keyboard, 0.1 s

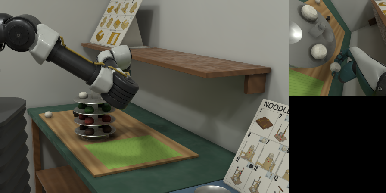R -84 359 1587, 28 96 8, -35 2 94, 28, tips 15 24 124, 24 67 125, 7 68 125, -10 41 58, -22 41 52. Base. Camera 540, 0 22 98, 100 -1 0

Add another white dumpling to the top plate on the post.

> a6 r11 s1 k1 q4 x15
